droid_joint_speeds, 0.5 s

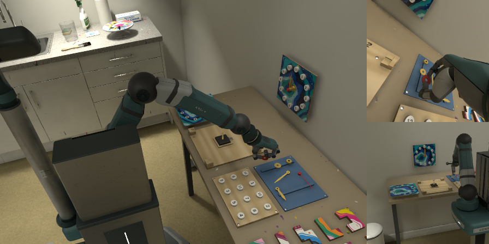R joints 104 25 101 16 0, -69 -607 53, 0 0 -100, -24 -97 0, 11, tips 17 28 107, 18 64 108, 6 44 67. Torso joints 482. Base. Camera -740 -128 872, 77 -19 -61, -30 -95 -9

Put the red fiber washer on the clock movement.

[-0.32, -0.29, 0.40, -0.11, -0.01, 0.89, 0.000, -0.002, 0.000, 0.000, 0.000, 0.000, 0.000, 0.000, 0.003, 0.000, 0.000, 0.000, 0.000]
